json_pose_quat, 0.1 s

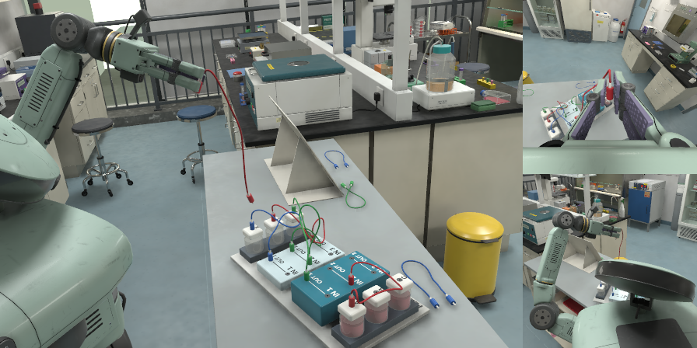R 580 -8 557, 29 -88 -37, -91 -37 18, 11. Base. Camera -124 -588 750, 77 49 -41, 51 -86 -8
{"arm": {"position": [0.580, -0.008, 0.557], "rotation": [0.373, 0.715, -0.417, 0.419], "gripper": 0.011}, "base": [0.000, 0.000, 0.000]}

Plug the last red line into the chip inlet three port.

{"arm": {"position": [0.581, -0.008, 0.556], "rotation": [0.373, 0.716, -0.417, 0.419], "gripper": 0.008}, "base": [-0.016, -0.040, 0.054]}
